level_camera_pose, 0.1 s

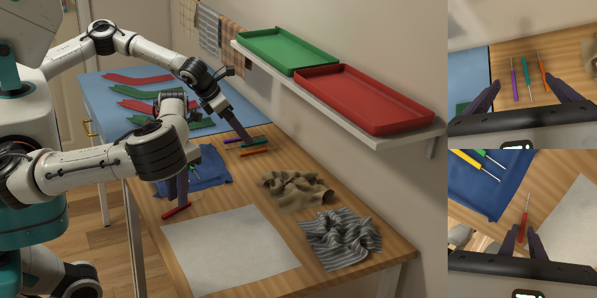R -113 734 1029, 0 100 1, 73 1 -68, 27. L 53 724 1369, 52 83 19, 34 0 -94, 116. Base. Camera 1554, 0 50 87, 100 0 0
R472683507500600501573501432027 L513681592552583519534500406116 B500500500

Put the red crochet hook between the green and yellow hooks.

R472684507500600501571500430027 L516683591553583520536500407116
